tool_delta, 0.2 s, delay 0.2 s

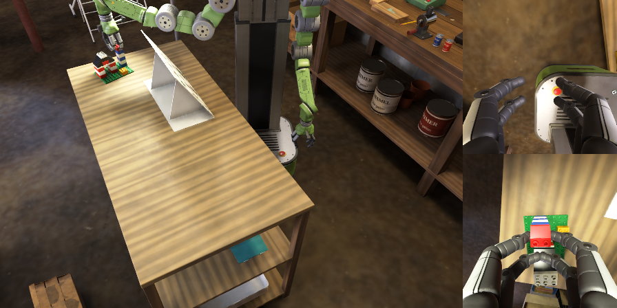R -598 947 1623, 0 100 1, 66 1 -75, 24, tips 18 -19 146, 18 22 146, -18 5 141, -18 -5 141. L 366 1422 1403, 0 100 0, -100 0 -5, 49, tips 18 33 146, 18 -33 146, -18 -33 146, -18 33 146. Base. Camera 1865, -1 73 68, 100 2 0

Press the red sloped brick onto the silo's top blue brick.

R500500500500500500504t500498500i500502500m500502500r500498500 L500500500500500500501t500500500i500499500m500499500r500501500 B500500500
